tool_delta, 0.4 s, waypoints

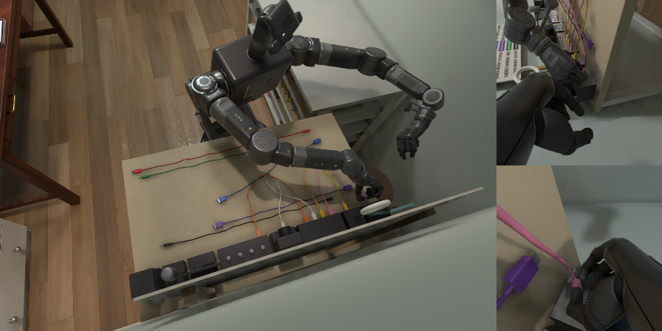R 520 968 319, 15 74 -66, 95 8 30, 2, tips 18 33 107, 19 57 107, 7 45 63, -10 43 56, -22 42 50. L 681 885 482, 23 63 -74, 96 0 29, 9, tips 15 -30 125, 15 -64 126, 6 -44 74, -10 -40 66, -22 -39 60. Base. Camera 997, 5 90 43, 100 -6 0

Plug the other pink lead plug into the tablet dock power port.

R493495509501498500498t501520488i504482488m500500500r500500500l500500500 L500500501500500500501t500500500i500500500m500500499r500500500l500500500 B500500500
